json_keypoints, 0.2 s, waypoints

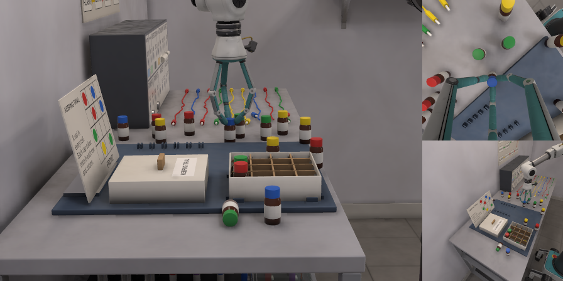R 517 -164 64, 0 0 -100, -32 95 0, 20, tips 0 -17 199, 13 7 199, -14 9 199. Base. Camera 412 1347 403, 10 -96 -25, -100 -9 -2
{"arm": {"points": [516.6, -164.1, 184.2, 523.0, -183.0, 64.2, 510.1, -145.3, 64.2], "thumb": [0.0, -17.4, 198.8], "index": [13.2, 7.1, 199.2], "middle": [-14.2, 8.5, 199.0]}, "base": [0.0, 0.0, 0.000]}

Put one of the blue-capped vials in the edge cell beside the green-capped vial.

{"arm": {"points": [515.0, -151.2, 217.0, 519.1, -163.0, 97.0, 511.0, -139.3, 97.0], "thumb": [0.0, -7.2, 195.5], "index": [-2.2, -1.3, 193.2], "middle": [0.8, -0.5, 193.0]}}
